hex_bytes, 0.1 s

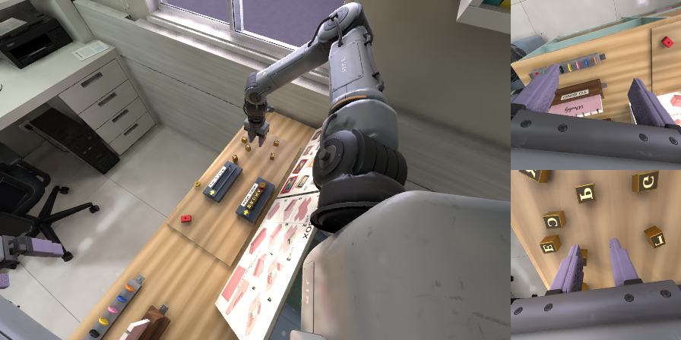R 5 731 567, 0 100 0, 87 0 -50, 37. L -470 466 38, 1 100 6, 83 -4 56, 94. Base. Head -81 60. Camera 796, 0 87 50, 100 0 0

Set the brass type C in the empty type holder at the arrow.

8667637FB7F091E83A91B800800800800800800000800800800800800
